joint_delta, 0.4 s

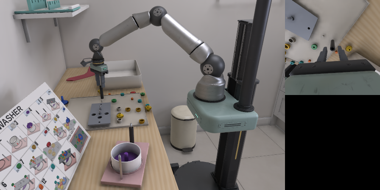R joints 44 49 41 81 -34 63 -35, 612 -199 898, 0 0 -100, 62 -79 0, 36. Torso joints 484. Base. Camera 489 995 1372, -9 -90 -42, -99 11 -3

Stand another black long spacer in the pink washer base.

R495515488507492478505500 B500500500
